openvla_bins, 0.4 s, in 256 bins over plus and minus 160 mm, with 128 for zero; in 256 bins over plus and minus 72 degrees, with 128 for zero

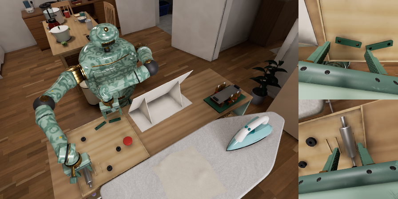R -321 358 828, 7 68 73, -86 41 -29, 46. L -232 100 1068, 7 69 72, -95 26 -16, 88. Base. Camera 889, -6 -69 -72

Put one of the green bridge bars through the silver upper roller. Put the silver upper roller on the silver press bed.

130 147 146 128 128 128 106 130 150 151 127 127 128 204 128 128 128
